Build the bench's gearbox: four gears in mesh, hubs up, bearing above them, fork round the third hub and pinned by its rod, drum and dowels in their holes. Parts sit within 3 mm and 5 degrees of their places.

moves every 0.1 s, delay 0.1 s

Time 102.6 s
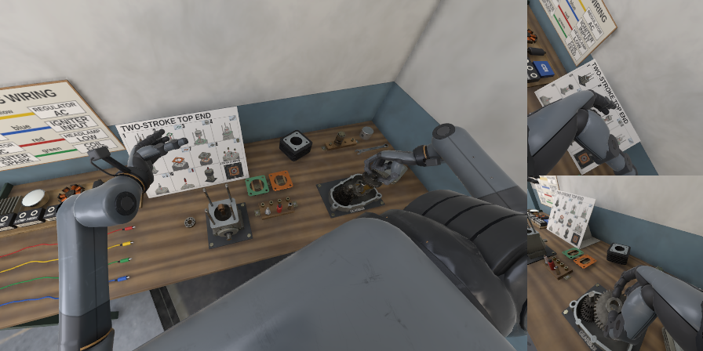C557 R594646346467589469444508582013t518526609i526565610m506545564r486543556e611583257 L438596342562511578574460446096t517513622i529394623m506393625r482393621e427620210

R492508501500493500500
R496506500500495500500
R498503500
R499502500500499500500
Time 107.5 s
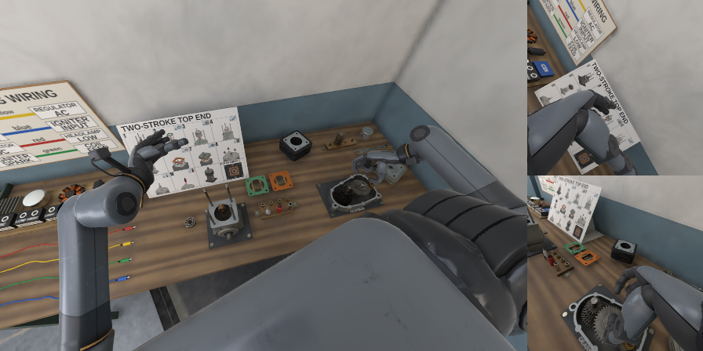C557 R587649349475591468445514583020t517521607i526572609m506544575r487540567e611583260 L438597342562511578574460446096t517513622i529394623m506393625r482393621e427620210

R477493513500512496500
R477496513501512496500
R476498512501513496500
R476498512501513496500e500500504
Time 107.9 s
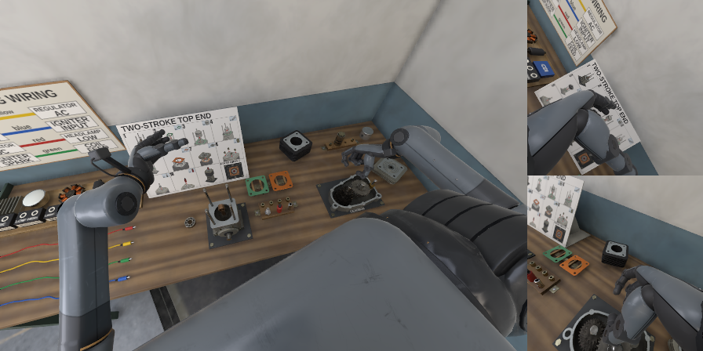C557 R577646355475593473462516591020t517521607i526571609m506544575r487540567e611582259 L438597342562511578574460446096t517513622i529394623m506393625r482393621e427620210

R475498514501513496500
R474500515501512497500
R475501514501511497500
R477501512501510497500
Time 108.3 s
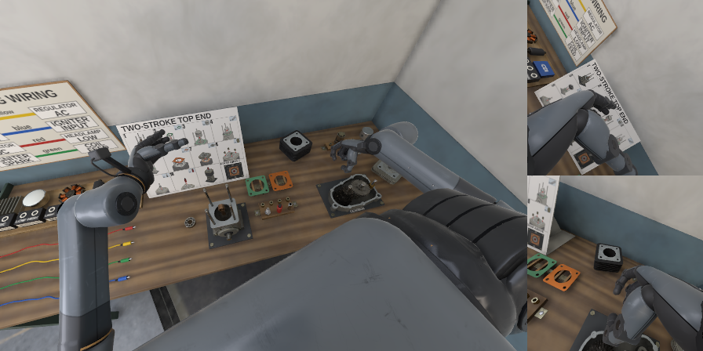C557 R565646361475594478480517597020t517521607i526571609m506544575r487540567e611584262 L438597342562511578574460446096t517513622i529394623m506393625r482393621e427620210

R482501509501507498500
R488501506500504499500
R494501503500502499500
R498500502
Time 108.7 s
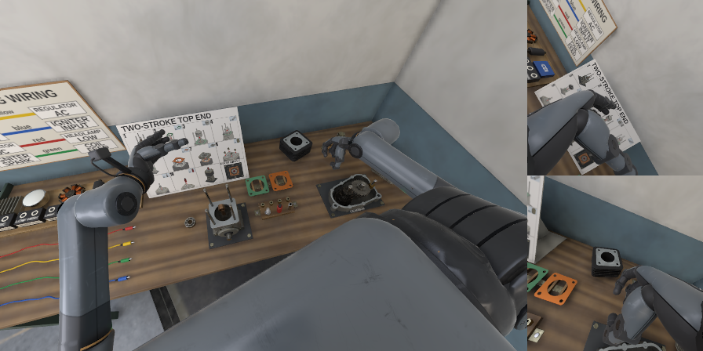C557 R558646365476595481490517598020t517521607i526571609m506544575r487540567e608588266 L438597342562511578574460446096t517513622i529394623m506393625r482393621e428620210

R500500500
hold
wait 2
B499500502
B494500510
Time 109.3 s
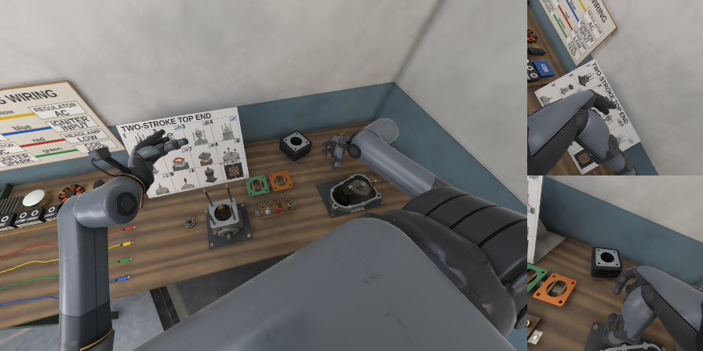C557 R558646365476595481490517598020t517521607i526571609m506544575r487540567e608588267 L438597342562511578574460446096t517513622i529394623m506393625r482393621e427620210

B487500523
B480499535
R499498498 L499498496 B473499544
B467499551
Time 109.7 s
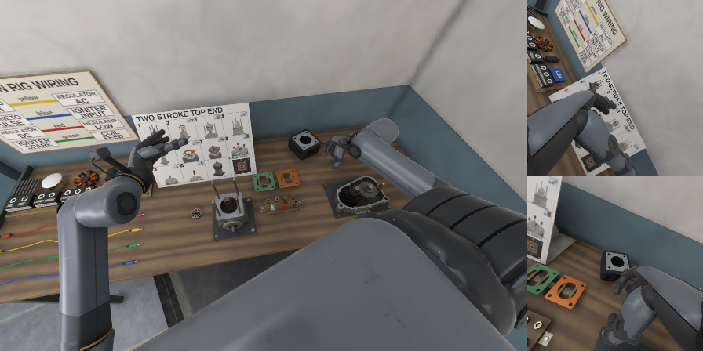C557 R558647364476595481490517598020t517521607i526571609m506544575r487540567e608588265 L438597342562511577574459446096t517513622i529394623m506393625r482393621e427620212

B463498558
R501500499 B460498567
R500500500 B458497572
L500500499 B457497575
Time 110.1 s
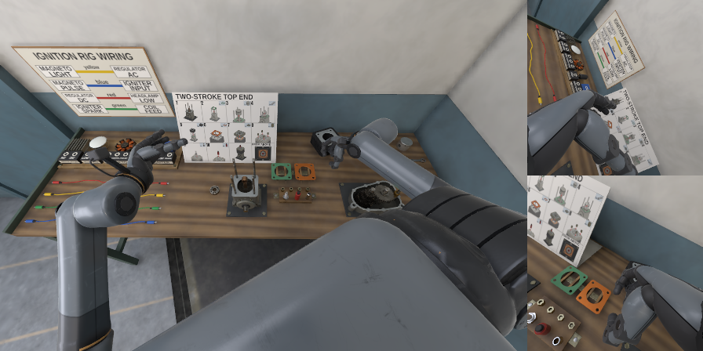C557 R558646365476595481490517598020t517521607i526571609m506544575r487540567e608588266 L438597342562511577574460446096t517513622i529394623m506393625r482393621e426620214

B457497575
B458497572
B460497568
B464498562
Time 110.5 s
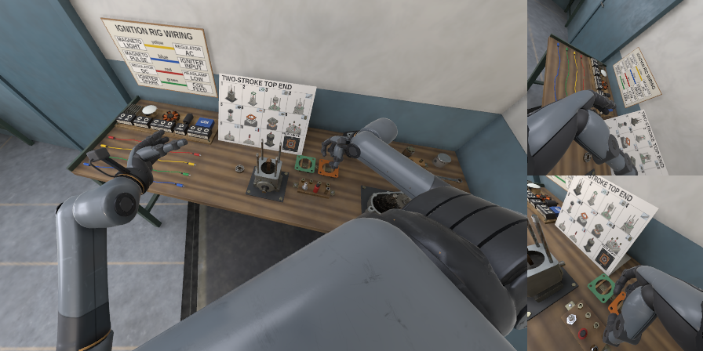C557 R558646365476595481490517598020t517521607i526571609m506544575r487540567e608589266 L438597341562511578574460446096t517513622i529394623m506393625r482393621e426620214

B468498553
B474499545
L500501502 B480499534
B487499521
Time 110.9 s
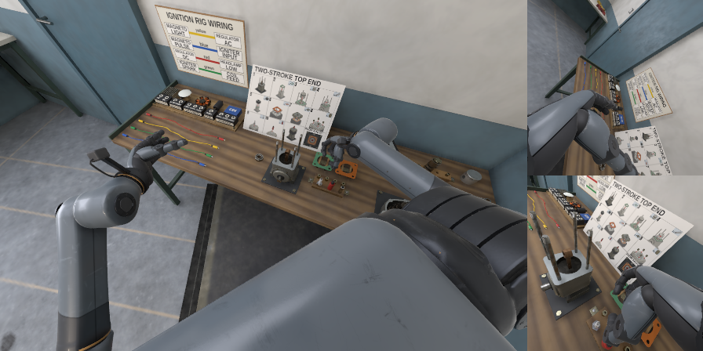C557 R558646365476595482490516598020t517521607i526571609m506544575r487540567e607589267 L438597342562511578574460446096t517513622i529394623m506393625r482393621e426620212

R501501501 L501501503 B494500510
R502501501
hold
hold
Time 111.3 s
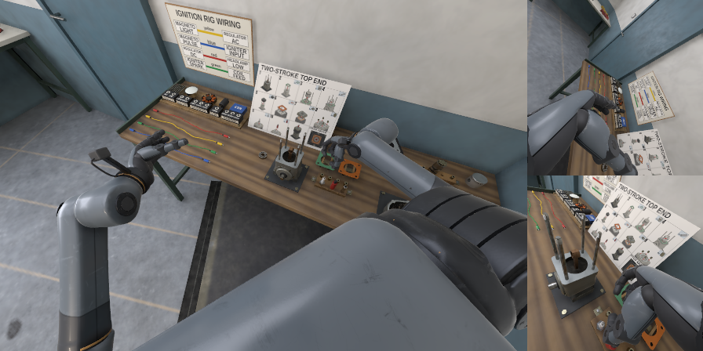C557 R558646365476595481490517598020t517521607i526571609m506544575r487540567e607588267 L438597342562511578574460446096t517513622i529394623m506393625r482393621e427620210

hold
hold
hold
hold
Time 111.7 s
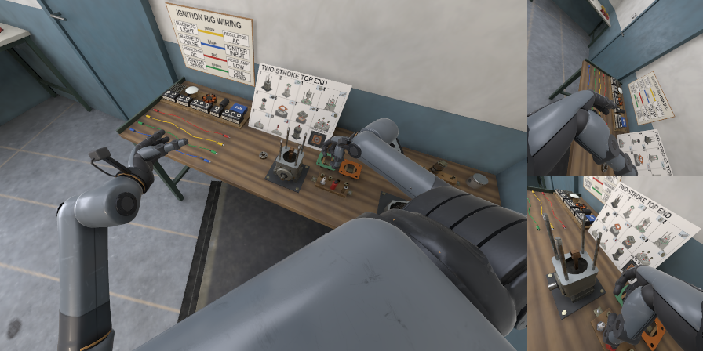C557 R558646365476595481490517598020t517521607i526571609m506544575r487540567e608588267 L438597342562511578574460446096t517513622i529394623m506393625r482393621e427620210

hold
hold
hold
R500503500e500504500 L500503499e500504500
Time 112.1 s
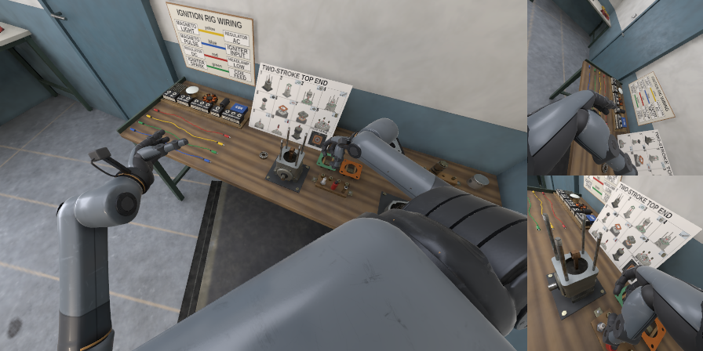C557 R558646365476595481490517598020t517521607i526571609m506544575r487540567e608588267 L438597342562511578574460446096t517513622i529394623m506393625r482393621e427620210

R500511500e500511500 L500511500e500511500
R500519500e500518500 L500519500e500518500
R500524500e499522500 L500524501e500521499
R500526500e499523500 L500526500e500521498
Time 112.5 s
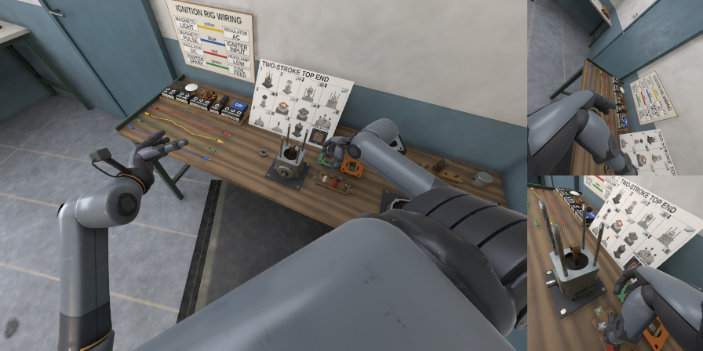C557 R558647365476595481490517598020t517521607i526571609m506544575r487540567e608587267 L438598342562511578574460446096t517513622i529394623m506393625r482393621e427618210

R500523500e499521500 L500523500e500520499
R500517500e501519500 L500517500e500520501
R500508500e502514500 L500508500e500516503
hold
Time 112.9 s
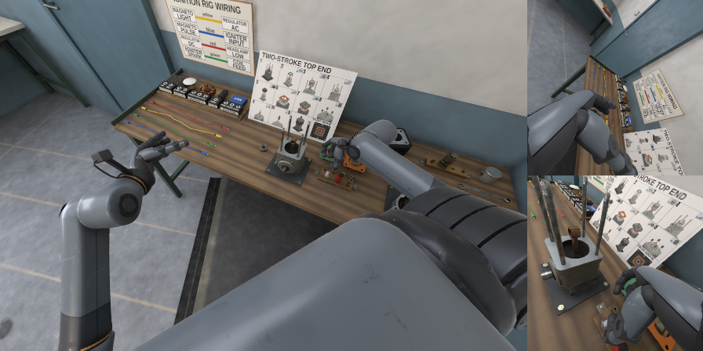C557 R558647365476595481490517598020t517521607i526571609m506544575r487540567e607588267 L438598342562511578574460446096t517513622i529394623m506393625r482393621e427619210

hold
hold
hold
hold
Rt500499502i500502503m500500502
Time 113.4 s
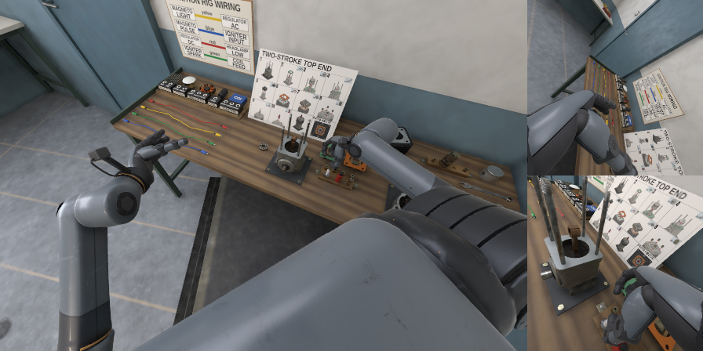C557 R558646365476595481490517598020t517521607i526571609m506544575r487540567e608588267 L438597342562511578574460446096t517513622i529394623m506393625r482393621e427620210

Rt500493510i501511512m500503516
Rt499480515i502524515m500516536
Rt500473512i502529509m500547544
Rt500476505i502519503m500558532
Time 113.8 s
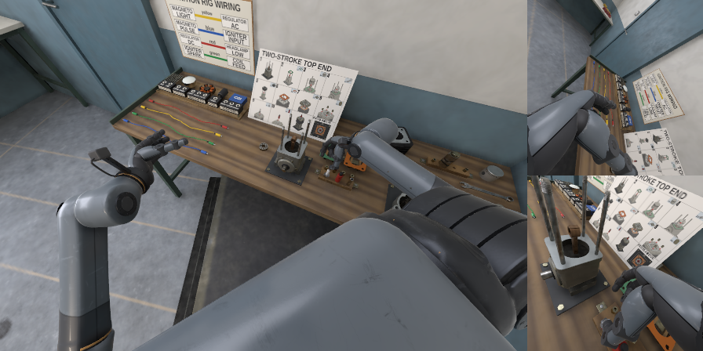C557 R558646365476595481490517598047t516508620i528591624m506551603r487540567e608588267 L438597342562511578574460446096t517513622i529394623m506393625r482393621e427620210

Rm500542512
Rt500493499i500504500m500523501
hold
Rt500501501i500497501m500499500
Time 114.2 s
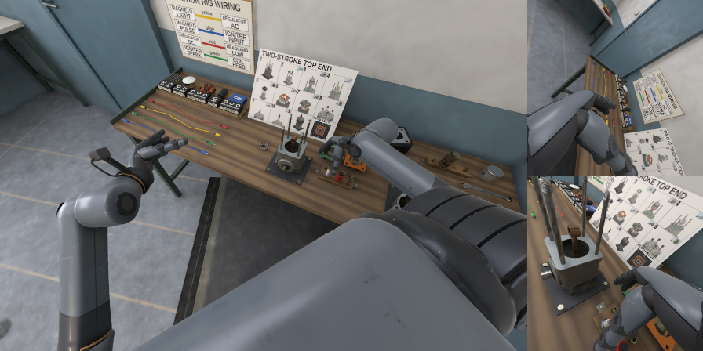C557 R558646365476595481490517598096t517488622i529605624m506605625r487540567e608588267 L438597342562511578574460446096t517513622i529394623m506393625r482393621e427620210

R500494500500501500500t500507502i499491501m500490500
R499486500500502499500t500513502i499489501m500489500
R498475500500505498500t500513501i499490500m500489500
R497465501500507498500i499491499m500489500
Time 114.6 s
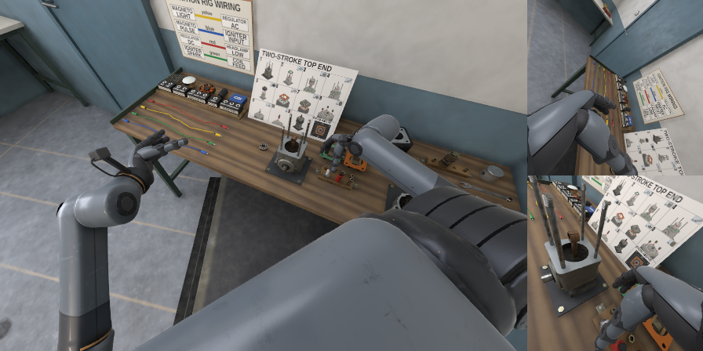C557 R558642365477596482493517598083t516496624i528594625m506596625r487540567e608588267 L438597342562511578574460446096t517513622i529394623m506393625r482393621e427620210

R495460502500508498500i499490500m500488500
R492458504500509498500i499490500m500489500
R490459505500510497500t500503498i500495500m500495500
R488461506500511497500t500508500i500496500m500497500
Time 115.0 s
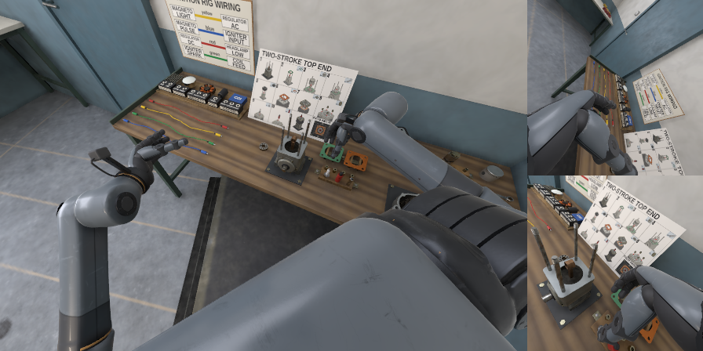C557 R556625366477596486506516598062t517503624i527582625m506582625r487540567e609586269 L438597342562511578574460446096t517513622i529394623m506393625r482393621e427620210

R484463508500511497500t500501500i500499500m500498500
R482465510500511497500t500507500i500494499m500494499r500500499
R479467511500511497500t500502500i500499500m500499500r500500501e496486538
R477471512499512497500t500504500m500501500r500500501
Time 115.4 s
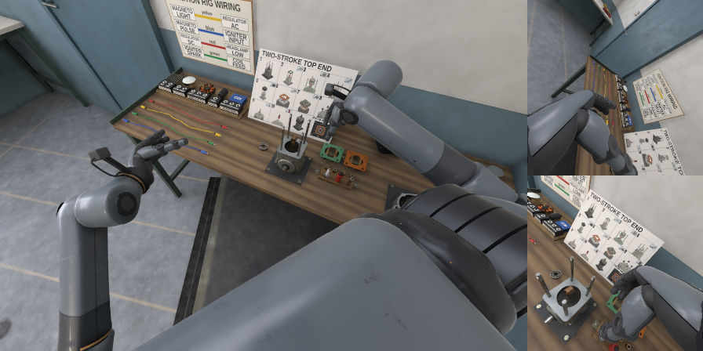C557 R549609370479597490524515596052t517510624i526578624m506578624r487540566e608583280 L438597342562511578574460446096t517513622i529394623m506393625r482393621e427620210

R474475513499512497500t500503500i500503500
R473480515500511496500i500501500
R471484515501511496500
R470489516501512497500
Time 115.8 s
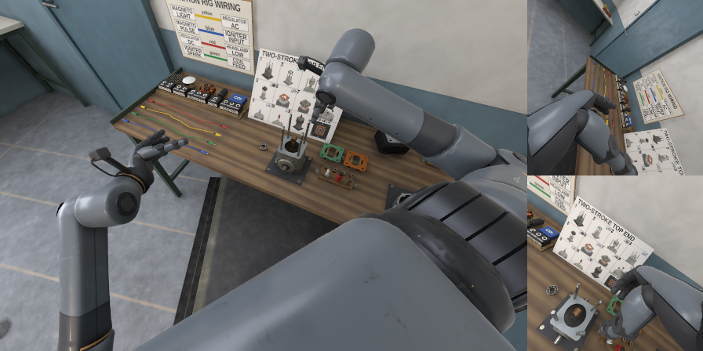C557 R537599376483598492541514590050t517513624i527580625m506580625r487540567e604576298 L438597342562511578574460446096t517513622i529394623m506393625r482393621e427620210

R468494516500512498500r500500499
R468499517500512497500e472489537
R468505517500512497500e473484534
R470510516501511497500e471487530
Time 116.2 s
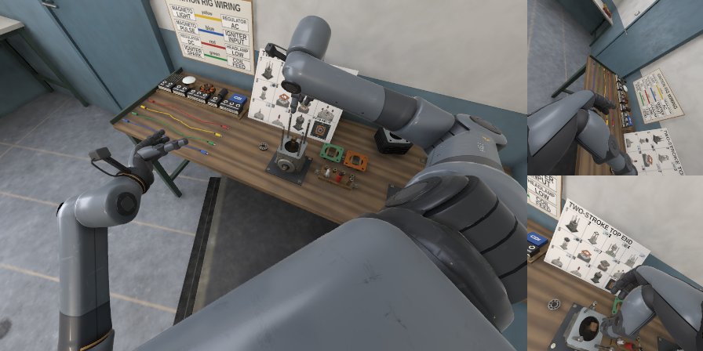C557 R524597383486599495558512581050t517513624i527580625m506580625r487540566e593571316 L438597342562511578574460446096t517513622i529394623m506393625r482393621e427620210

R471515515501511498500e469495525
R472519514500511498500e466505521
R474524512500511497500e464512517
R476528511501511497500
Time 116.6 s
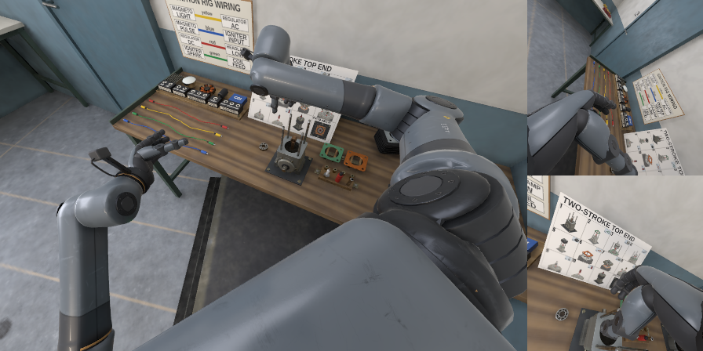C557 R511605389490599497571509570050t517513624i527580625m506580625r487540566e579569327 L438597342562511578574460446096t517513622i529394623m506393625r482393621e427620210

R479531510501512497500
R482533509501512497500
R484535508501511497500
R487537506500510498500
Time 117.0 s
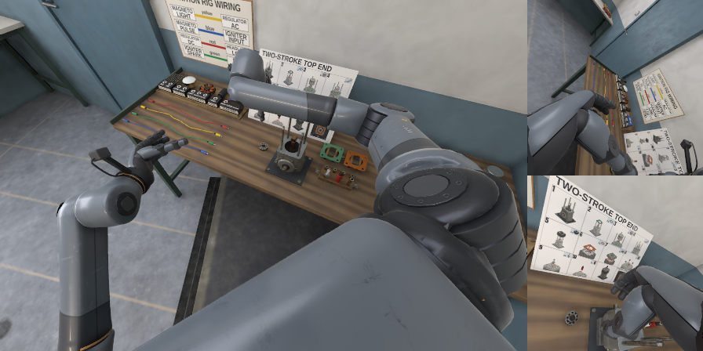C557 R502619394494600499583505556050t517513624i527580625m506580625r487540566e563576332 L438597342562511578574460446096t517513622i529394623m506393625r482393621e428620210

R490539505500510498500
R492541504501510497500e474511499
R494540503501509498500
R496540502501508498500
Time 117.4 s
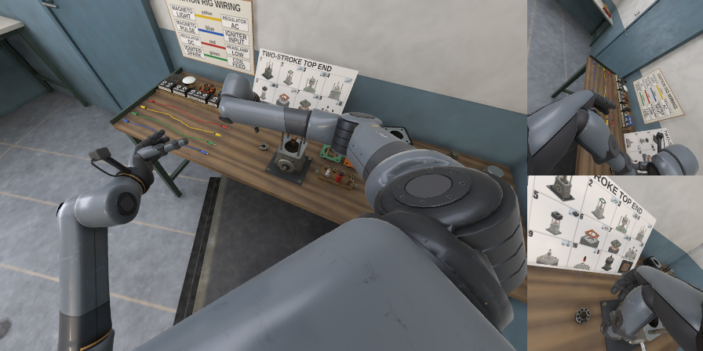C557 R498636396498600500590502543050t517513624i527580625m506580625r487540566e551581332 L438597342562511578574460446096t517513622i529394623m506393625r482393621e427620210

R498536501501506499500
R499531500500504499500
R500523500
R500515499
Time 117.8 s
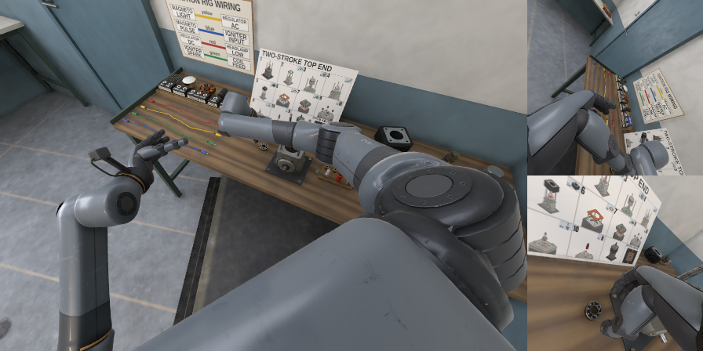C557 R497651396500600499594500535050t517513624i527580625m506580625r487540566e542586329 L438597342562511578574460446096t517513622i529394623m506393625r482393621e427620210

R500509499
R500505500
R500502500
hold
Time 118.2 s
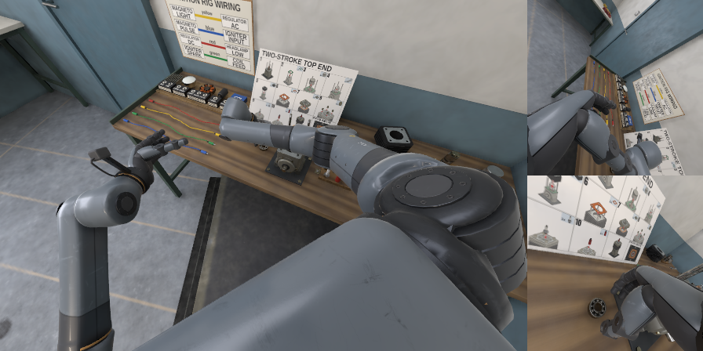C557 R497655396500600500594500535050t517513624i527580625m506580625r487540566e540588328 L438597342562511578574460446096t517513622i529394623m506393625r482393621e427620210

hold
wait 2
R500504505
R499508510
R498513509
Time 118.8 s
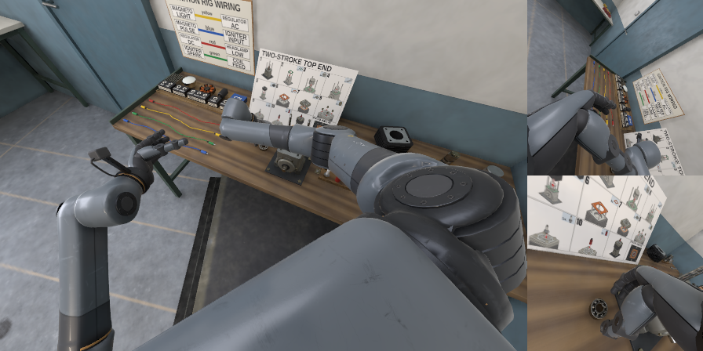C557 R497656398500600499594500535050t517513624i527580625m506580625r487540566e539588328 L438597342562511578574460446096t517513622i529394623m506393625r482393621e427620210

R498516506
R499516503
R500513502t500503500i500497500m500497500
R501510500t500505500i500495500m500495500
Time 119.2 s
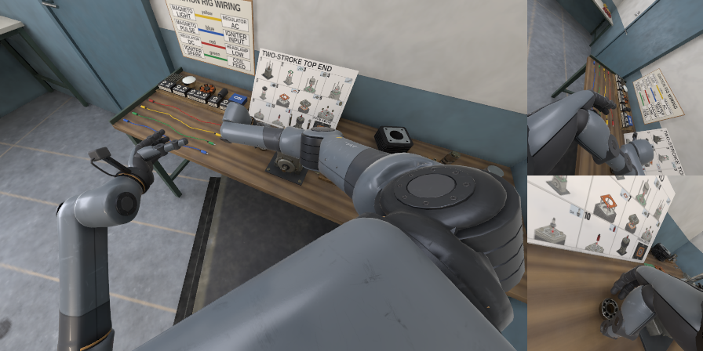C557 R497663400500600499594500535050t517513624i527580625m506580625r487540566e532588327 L438597342562511578574460446096t517513622i529394623m506393625r482393621e428620210

R500507500i500495500m500495500
Rt500505500i499495500m500495500
Rt500505500i499495500m500495500
Ri499495500m500495500
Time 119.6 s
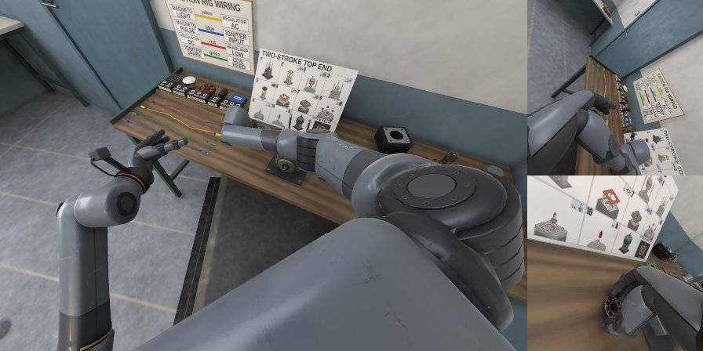C557 R497665400500600499594500535038t517519624i526573625m506574625r487540566e530589326 L438597342562511578574460446096t517513622i529394623m506393625r482393621e427620210

Rt500505500i499494500m500498500
Rt500502500i500499500
Rt501512497i500495498m500495498r500500499
Rt502521494i499491497m500490496r500500497
Rt502527492i499487496m500487495
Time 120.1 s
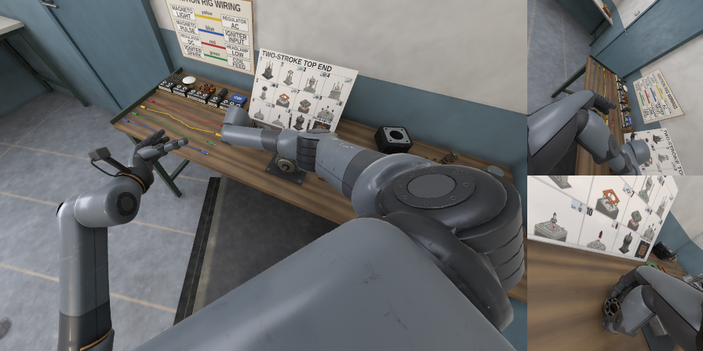C557 R497665400500600500594500535034t517520624i526571625m506571625r487540566e530589326 L438597342562511578574460446096t517513622i529394623m506393625r482393621e427620210

R500499500i499487497r500500497
R500493500m500487496r500500497
R500486500r500500497
R500476500r500500497e516492508
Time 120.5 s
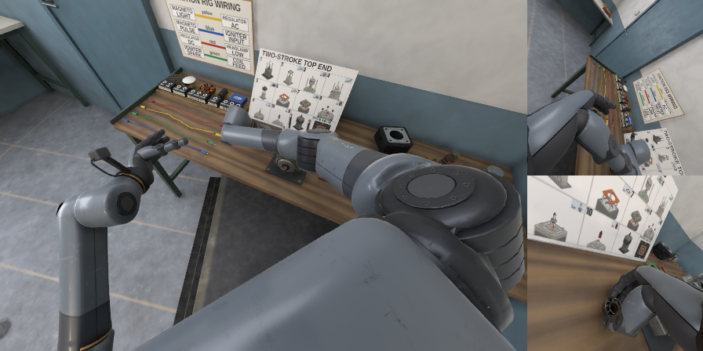C557 R497664400500600499594500535032t517522623i526570624m506571624r487540562e530588326 L438597342562511578574460446096t517513622i529394623m506393625r482393621e427620210

R500468499
R500461500500499500500i499487497r500501497
R499458501500498500500
R500456502500495500500
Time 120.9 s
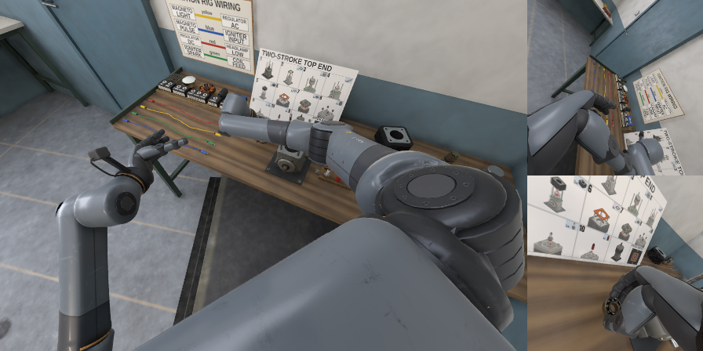C557 R497651400500600500593500536032t517522623i526570624m506571624r487541559e538585330 L438597342562511578574460446096t517513622i529394623m506393625r482393621e427620210

R501457502500492500500r500501499
R503459502499490500500e521484507
R505459501499489500500
R508461499499488500500
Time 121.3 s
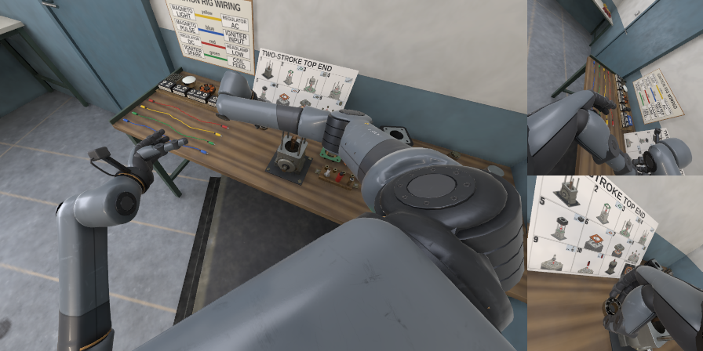C557 R497632401500600500589500546032t516522623i526570625m506571624r487542557e546579333 L438597342562511577574460446096t517513622i529394623m506393625r482393621e427620210

R510463497500487500500
R513464496500487500500
R516465495499487500500
R517468494499487500500e530483497
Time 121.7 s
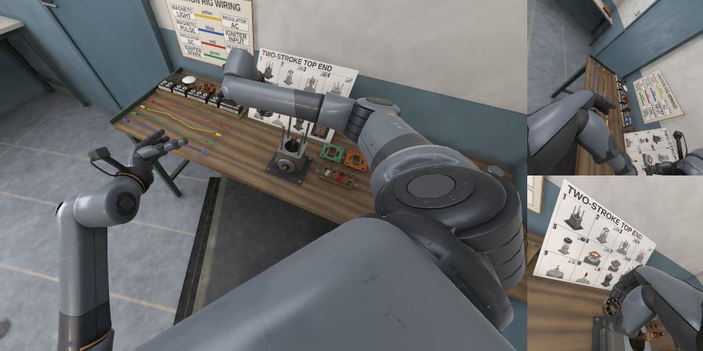C557 R502616400500600500579500562032t516522623i526570625m506571624r487542557e558573334 L438597342562511577574460446096t517513622i529394623m506393625r482393621e427620210

R518471493500487500500e531482495
R520473492500487500500
R521475491499487500500
R523477491499487500500
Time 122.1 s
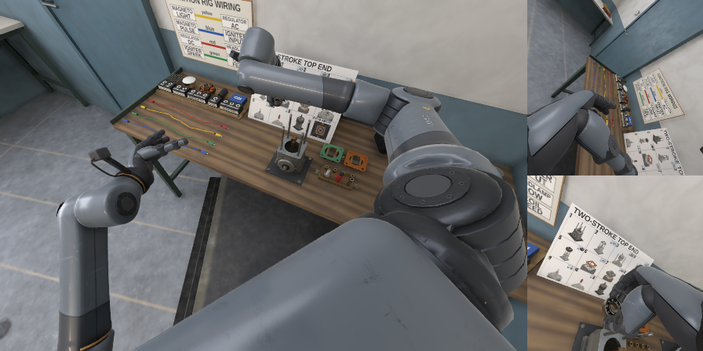C557 R510603397500600500565500576032t516522623i526570625m506571624r487542557e572566331 L438597342562511577574460446096t517513622i529394623m506393625r482393621e427620210

R524479490500487500500
R526481489500487500500
R527483489499487501500
R528485489499487501500
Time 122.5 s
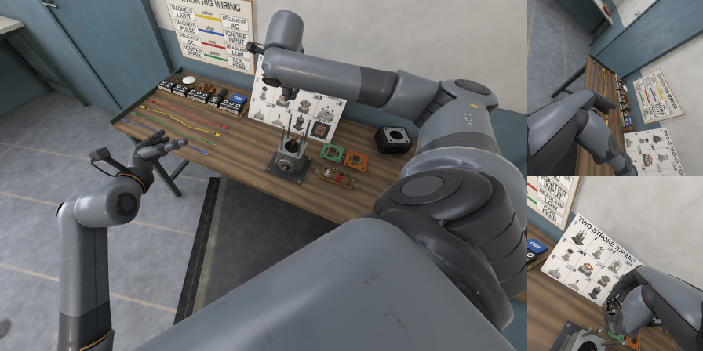C557 R520594393500600500548499588032t516522623i526570625m506571624r487542557e587558325 L438597342562511577574460446096t517513622i529394623m506393625r482393621e427620210

R528487489500488500500e531461470
R526489489500489500500e526453468
R522492490500491500500e516446469
R520493491500491500500e503427466
